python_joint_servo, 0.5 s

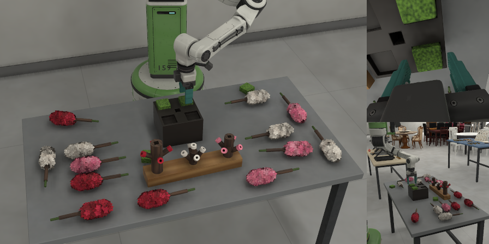R joints -84 70 116 123 -59 -82 29, 597 84 843, 0 0 -100, -96 -26 0, 66. Torso joints 478. Base. Camera 2179 43 2005, -77 2 -63, 1 100 1
arm.servo_j([-1.473, 1.217, 2.020, 2.153, -1.025, -1.424, 0.501])
arm.gripper.move(0.066)
torso.move(0.478)
base.move(0.000, 0.000, 0.000)

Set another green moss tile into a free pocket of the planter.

arm.servo_j([-1.616, 1.385, 2.020, 2.214, -1.192, -1.347, 0.876])
arm.gripper.move(0.067)
